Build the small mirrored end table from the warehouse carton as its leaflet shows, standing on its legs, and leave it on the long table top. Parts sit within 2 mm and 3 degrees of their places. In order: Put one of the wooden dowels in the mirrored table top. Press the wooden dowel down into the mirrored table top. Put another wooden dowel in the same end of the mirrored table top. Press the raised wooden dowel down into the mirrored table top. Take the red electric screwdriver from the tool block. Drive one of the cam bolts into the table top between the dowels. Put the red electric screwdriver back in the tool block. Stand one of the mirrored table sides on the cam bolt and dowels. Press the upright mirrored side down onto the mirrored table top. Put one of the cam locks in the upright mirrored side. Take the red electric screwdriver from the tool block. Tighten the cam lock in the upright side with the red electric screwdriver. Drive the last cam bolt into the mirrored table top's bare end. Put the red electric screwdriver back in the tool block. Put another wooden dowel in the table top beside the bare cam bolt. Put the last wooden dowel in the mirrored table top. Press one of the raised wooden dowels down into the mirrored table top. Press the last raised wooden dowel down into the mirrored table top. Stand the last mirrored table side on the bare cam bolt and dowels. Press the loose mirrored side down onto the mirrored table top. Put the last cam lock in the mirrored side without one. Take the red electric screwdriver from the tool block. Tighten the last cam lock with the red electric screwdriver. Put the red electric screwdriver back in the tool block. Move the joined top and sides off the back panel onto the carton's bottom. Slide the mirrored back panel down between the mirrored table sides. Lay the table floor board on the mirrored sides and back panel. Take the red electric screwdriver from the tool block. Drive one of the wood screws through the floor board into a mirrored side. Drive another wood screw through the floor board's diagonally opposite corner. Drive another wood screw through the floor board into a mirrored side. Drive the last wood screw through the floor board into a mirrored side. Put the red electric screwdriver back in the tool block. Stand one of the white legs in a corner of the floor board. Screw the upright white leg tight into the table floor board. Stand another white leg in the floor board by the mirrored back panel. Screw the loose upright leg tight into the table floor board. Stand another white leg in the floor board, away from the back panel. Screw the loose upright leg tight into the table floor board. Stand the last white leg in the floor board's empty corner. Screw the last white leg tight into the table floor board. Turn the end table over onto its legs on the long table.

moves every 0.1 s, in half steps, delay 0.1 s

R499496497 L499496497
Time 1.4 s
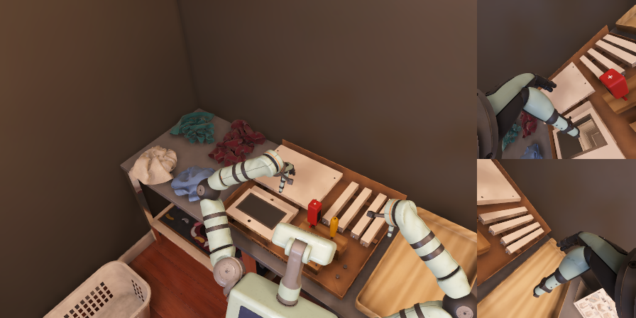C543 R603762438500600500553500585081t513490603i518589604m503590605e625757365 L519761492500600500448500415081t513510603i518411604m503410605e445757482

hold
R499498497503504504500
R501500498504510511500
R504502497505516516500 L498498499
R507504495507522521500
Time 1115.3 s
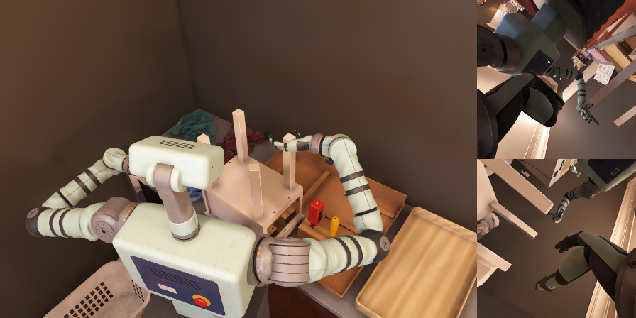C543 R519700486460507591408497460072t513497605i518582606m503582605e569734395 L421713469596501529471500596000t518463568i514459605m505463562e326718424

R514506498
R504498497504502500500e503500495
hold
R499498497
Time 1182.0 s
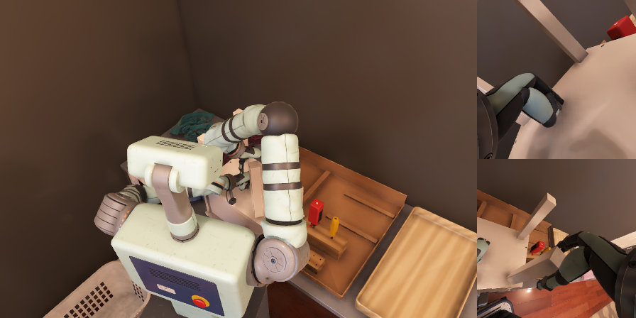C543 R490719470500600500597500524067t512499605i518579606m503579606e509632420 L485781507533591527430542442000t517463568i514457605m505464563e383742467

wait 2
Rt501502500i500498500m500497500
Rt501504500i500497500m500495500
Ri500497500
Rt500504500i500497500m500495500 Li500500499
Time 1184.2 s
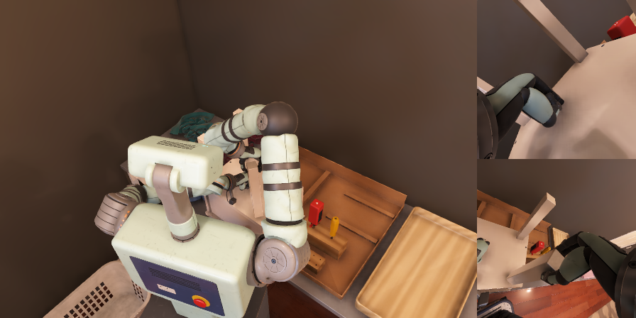C543 R490719470500600501597500524033t513512604i517557606m503557606e509632420 L485780507533591527430542442000t517463568i514457605m505464563e383742467

Rt500513499i500494498m501496499
Rt501522496i500489496m501493498
Rt502527494i499484495m501492497
Rt502525494i499484494m500491497
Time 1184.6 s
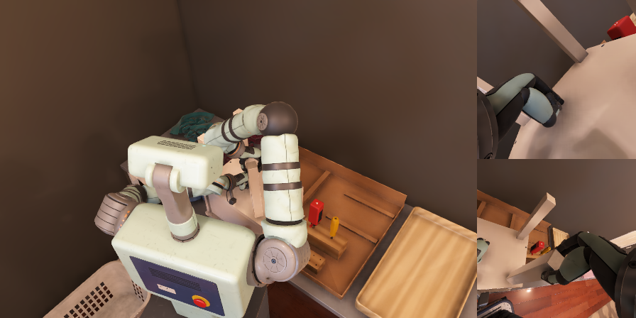C543 R490719470500600501597500524029t513514604i518556605m504556605e509632420 L485780507533591527430542442000t517463568i514457605m505464563e383742467

Rt502525494i499483494m500490497
hold
Rt502526493
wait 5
R502498501500490500500
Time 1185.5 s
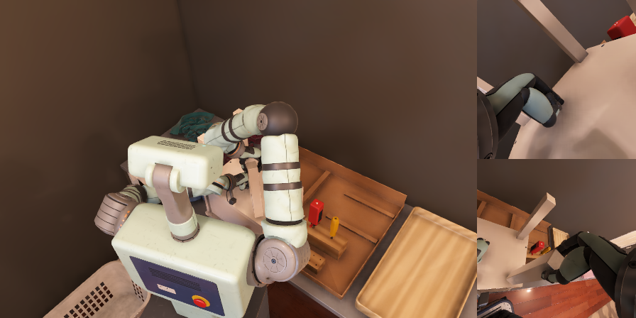C543 R490719470500600501597500524028t513514604i517555605m504555606e509632420 L485780507533591527430542442000t517463568i514457605m505464563e383742467

R504500502500452500500
R504500500500416500500
R504498497500400500500e612516491 Li500501499
R503500499499398502500
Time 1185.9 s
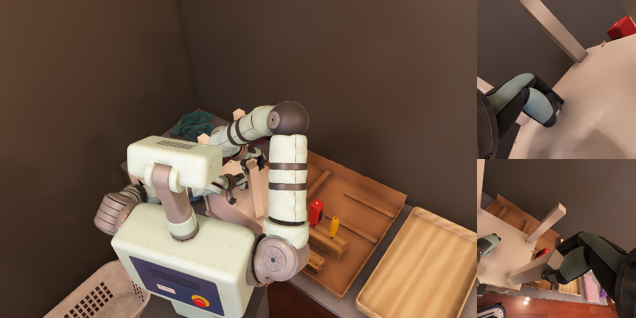C543 R490719470500600500583499555028t513514604i517555605m504555606e518632419 L485781507533591527430542443000t517463568i514457605m505464563e383742467

R504500502499398502500 Li500501499
R502500501500398500500 Li500501499
R502500501502398501500
R502500501499398502500
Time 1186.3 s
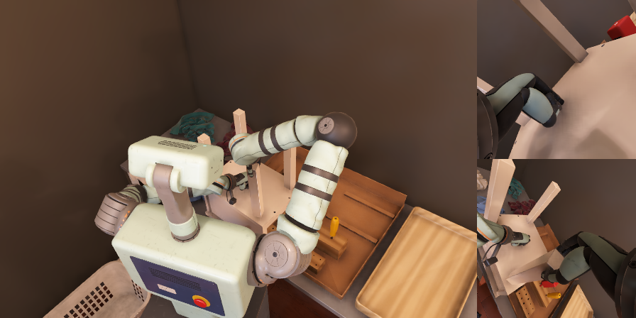C543 R490719470501600500521500598028t513514604i517555605m504555606e545641417 L485780507532591527430542442000t517463568i514457605m505464563e383742467

R502500501499396502500
R504500502499396502500
R504500502501398503500
R501500503501398503500
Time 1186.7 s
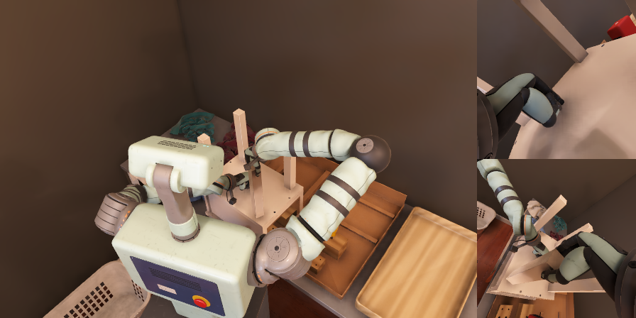C543 R491719469501600500446501584028t513514604i517555605m504555605e563656411 L485780507532591527430542442000t517463568i514457605m505464563e383742467

R500500504499398502500 Li500500499
R498498504499396502500
R497498501499396502500
R497498501499406502500
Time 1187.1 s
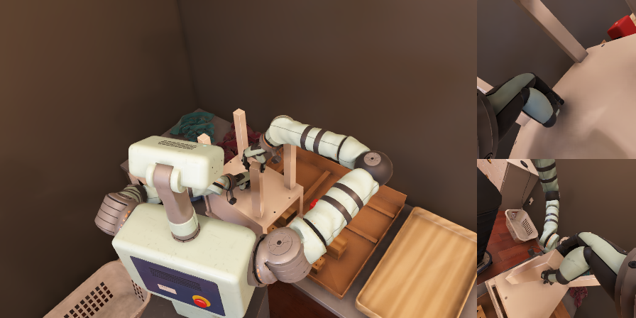C543 R491719470501600501403501522028t513514604i517555605m504555606e566672417 L485780507532591527430542442000t517463568i514458605m505464563e383742467

R497496501497444501500
hold
R501494498
R501494498500500500500
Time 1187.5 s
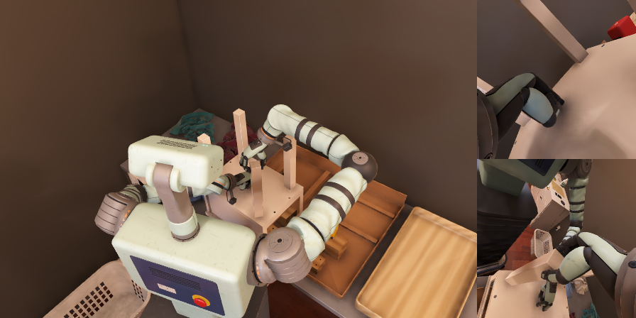C543 R490719470500600500402500479028t513514604i517555605m504555606e561678424 L485780507533591527430542442000t517463568i514458605m505464563e383742467

Li500499500
hold
hold
hold
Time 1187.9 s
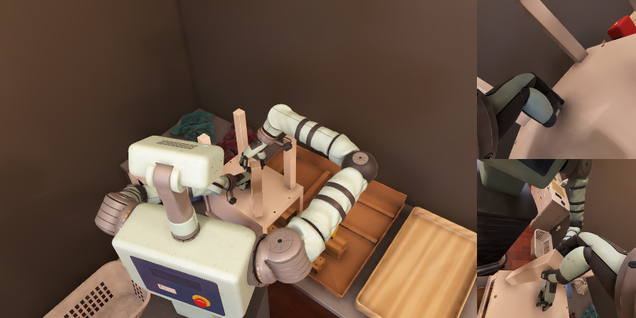C543 R491718470500600500402500478028t513514604i517555605m504555606e561678424 L485780507532591527430542442000t517463568i514457605m505464563e383742467

hold
hold
R500496500
R500496500500504500500
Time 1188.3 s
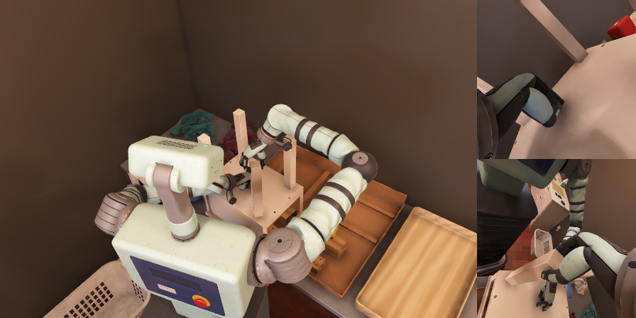C543 R491718470500600500402500478028t513514604i517555605m504555606e561678424 L485780507532591527430542442000t517463568i514457605m505464563e383742467

R500494500500508500500t501526493i500484495m500490496
R500494500500514500500
R499496502500516500500e508486488
R499498502500518500500
